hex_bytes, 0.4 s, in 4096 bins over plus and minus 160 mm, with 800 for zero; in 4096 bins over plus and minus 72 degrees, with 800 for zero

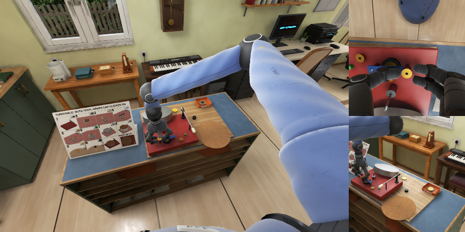R -91 727 498, 4 100 4, -96 5 -27, 28, tips 0 -26 159, 15 24 160, -15 24 160. Base. Head -7 46. Camera 1678, 0 72 69, 100 0 0

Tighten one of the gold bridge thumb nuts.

8007FF7FA7FF80735AD1C800800800800800800800800800800800800800800
